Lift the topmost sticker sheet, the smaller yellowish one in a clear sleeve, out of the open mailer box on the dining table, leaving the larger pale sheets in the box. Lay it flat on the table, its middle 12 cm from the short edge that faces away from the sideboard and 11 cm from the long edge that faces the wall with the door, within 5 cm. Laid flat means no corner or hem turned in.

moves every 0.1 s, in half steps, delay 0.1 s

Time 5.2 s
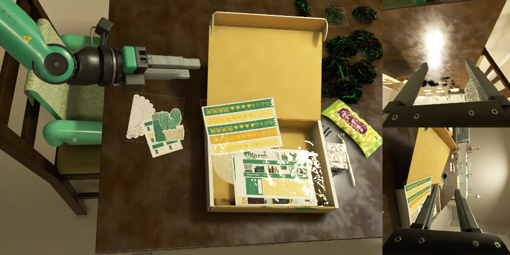C563 R515636351592531525535407486035e421572353 L469640458554584503494500600080e379566454

R500564500e505558497 L500564500e500560500
R500560500e500558500 L500560500e500558500
R500560500e500558500 L500560500e500558500
R500560500e500558500 L500560500e500558500
R500560500e500558500 L500560500e500558500
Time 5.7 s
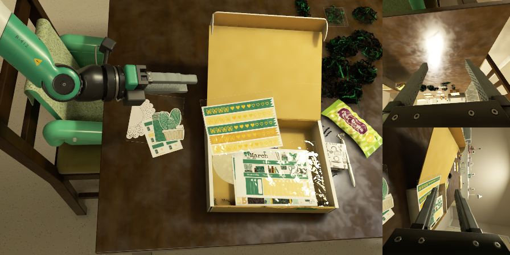C563 R515648351592531525535407486035e422583352 L469653458554584503494500600080e379577454

R502558500e500558500 L500558500e500558500
R502558500e500558500 L500556500e498558500
R500558500e500558500 L500558500e498558500
R500558500e498558500 L500558500e498558500
R500558500e498560502 L500558500e498558500
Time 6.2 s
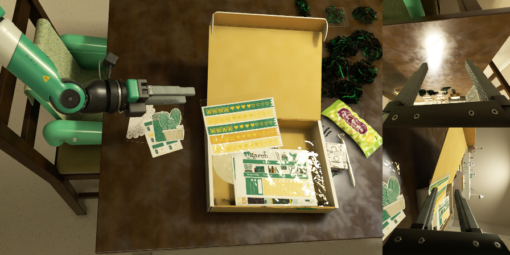C563 R515659351592531525535407486035e422594352 L469664458554584503494500600080e379588454

R500558500e496560501 L500558500e498560500
R500552500e491562504 L500552500e496560499
R500542500e484558507 L500542500e494554499
R500528500e486540507 L500526500
hold
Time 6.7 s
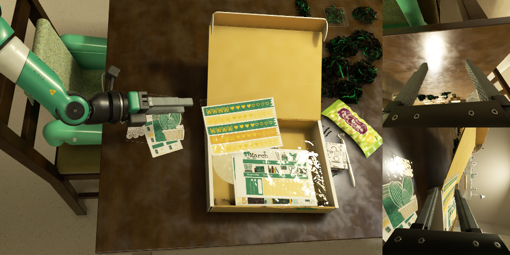C563 R515670351592531525535407486035e421606353 L469674458554584503494500600080e379600454

hold
hold
hold
R525502505
R547502508500500502500
R563502511
